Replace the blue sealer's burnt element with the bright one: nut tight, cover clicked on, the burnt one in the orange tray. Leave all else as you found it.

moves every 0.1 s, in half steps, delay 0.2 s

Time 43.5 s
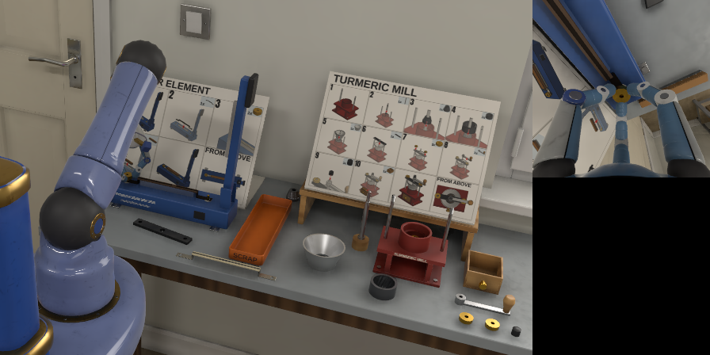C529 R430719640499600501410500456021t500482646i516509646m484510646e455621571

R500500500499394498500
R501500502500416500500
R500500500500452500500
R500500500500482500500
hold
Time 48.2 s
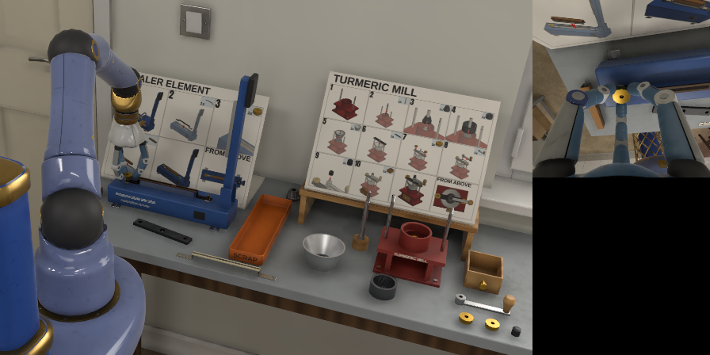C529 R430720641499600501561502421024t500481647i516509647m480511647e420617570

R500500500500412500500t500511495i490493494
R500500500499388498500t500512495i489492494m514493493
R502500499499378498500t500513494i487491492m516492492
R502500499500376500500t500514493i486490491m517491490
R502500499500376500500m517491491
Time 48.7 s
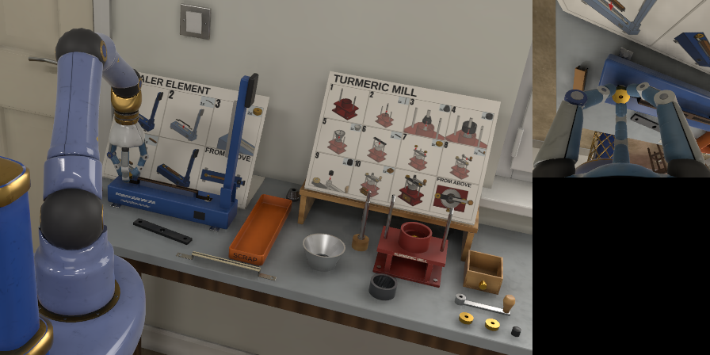C529 R430720641500600501598501478021t500482647i515509646m483510647e426616570

R502500499500376500500
R502500499500376500500
R502500499499376498500
R502500499499374498500
R503500501499374498500
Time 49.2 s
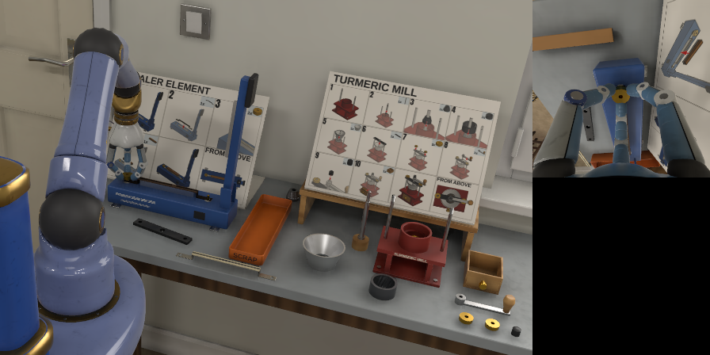C529 R430720640499600501562500578020t500482647i515509646m483510646e434616570

R503500501500376500500
R503500501500376500500e542506500
R503500501500376500500m515490492
R503500501499376498500
R503500501499376498500
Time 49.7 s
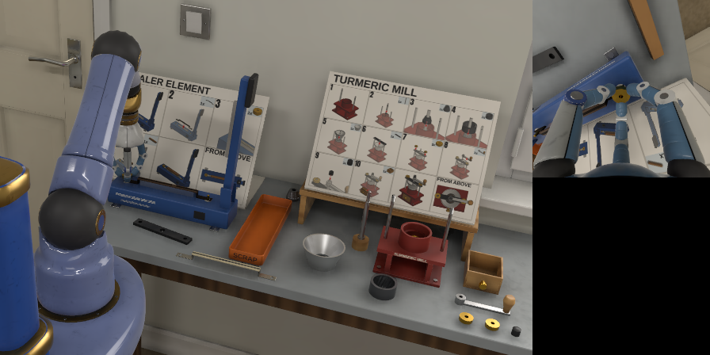C529 R430719640499600501456498590020t500482647i516508646m484510646e444617570

R503500501500374500500
R501500502500376500500
R500500500500376500500
R500500500499376498500
R500500500499376498500
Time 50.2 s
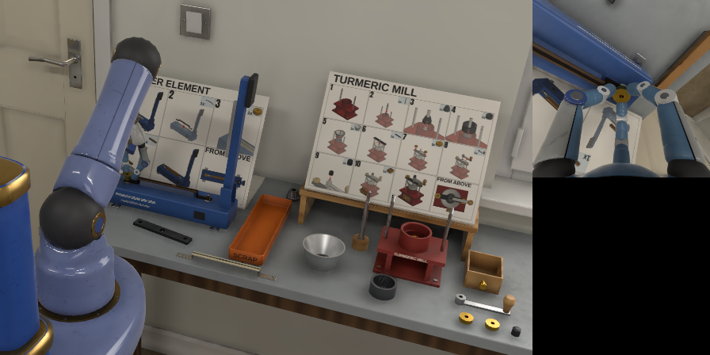C529 R430719640499600501400499499021t500483646i516508646m484510646e452620570

R500500500500378500500
R500500500500380500500
R500500500500392500500
R500500500500416500500e525518500
R500496500500452500500
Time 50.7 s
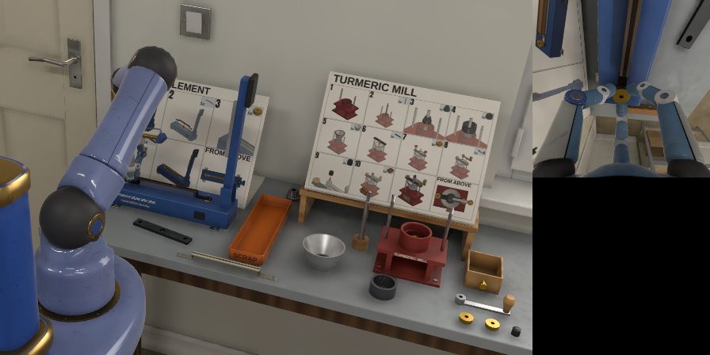C529 R430719640499600501455501411021t500483646i516509646m484510646e460624571

R500490500502482499500m514489492
R500484500t500512494i487491493m512490493
R500482500500500500500t500510496i490493495m509492495
R500482500
R499484498
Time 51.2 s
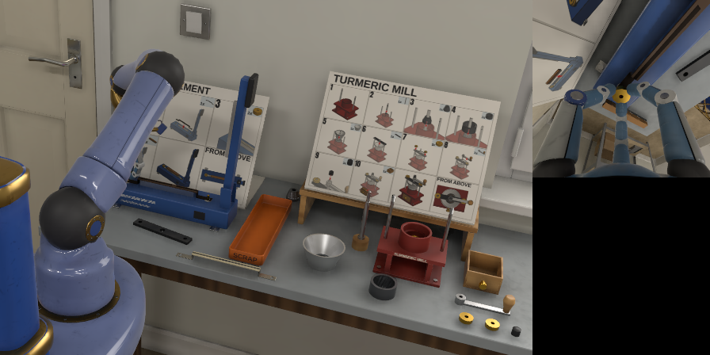C529 R430717640499600502484502401021t500482646i516508646m483510646e462624570

hold
hold
hold
R499488490
R494480475500502500500
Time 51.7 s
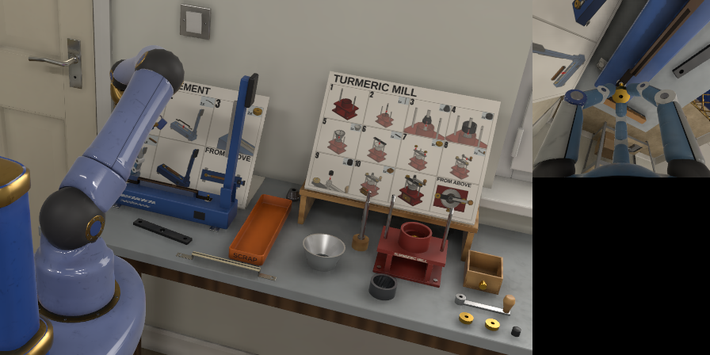C529 R430714640499600501484501401021t500482647i516508646m483510646e462623570

R488486447500508500500i491493495m509493495
R483502424500514500500t500510496
R481530413498522501500
R481552413499526503500t500512495i490492495m511492495
R481562413499524503500t500513494i488492494m512491494
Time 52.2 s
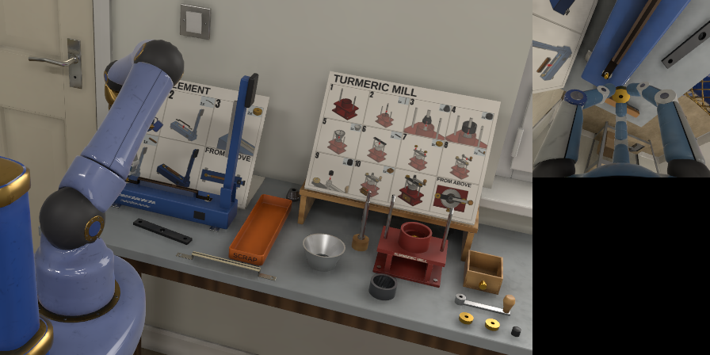C529 R427713628500600502477502403021t500482647i516508646m483510646e462614561

R483558417498520501500m513491493
R486554433498514501500
R490548457498508501500i488491493
R495540479m512491493
R500530494
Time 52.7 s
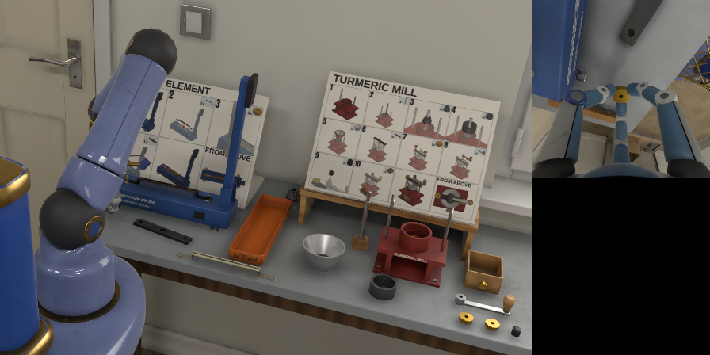C529 R423729608499600501460501409021t500482647i516508646m483510646e459611560

R499516498
Rt500509496i492494496m508493496
Rt500510496i491494496
Rt500511495i490493495m510492495
Rt500509496i492494496m508494496
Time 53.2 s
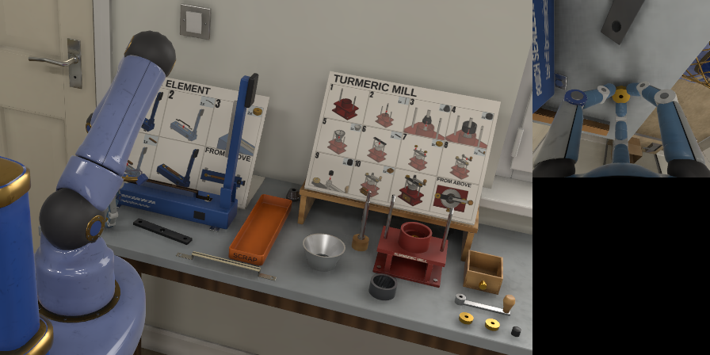C529 R423734607499600501459500409022t500481647i517508646m483510647e458612562

R500500500t500503499i497498499m503498499
Rt500499500i501500500m499500500
R501498502t500499500i501501500m499501500
Rt500498500i502501500m498501500
R500500500t500498500i502501500m498501500
Rt500494500i504502500m496502500
Rt500496500i503502500m497502500
Ri502502500
hold
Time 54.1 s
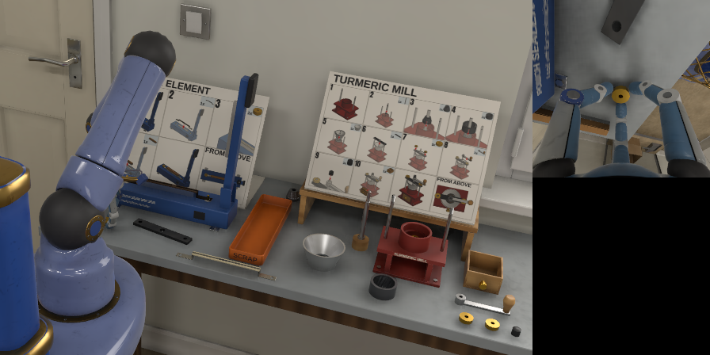C529 R423734607499600501459500409033t500475647i521511647m479512647e458612561

R500490500t500501499i499500500m502499500
R500474500i499500500m502499500
R508454506502514499500
R520440516500538500500
R532442525500564500500
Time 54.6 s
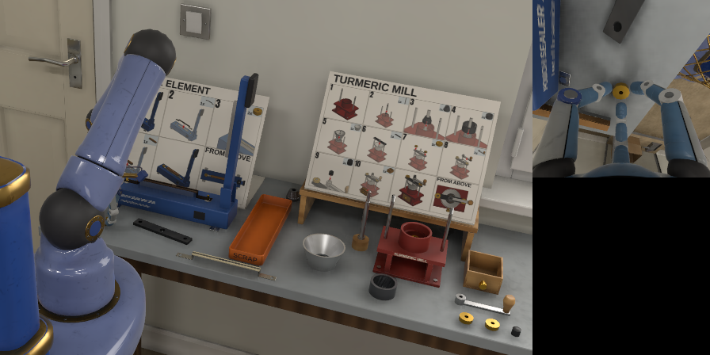C529 R423729607499600501456501410032t500476646i520512647m480512647e458610558

R537454528499582503500
R537466528499592503500
R535474528500596500500
R532480525500596500500
R529482524500596500500
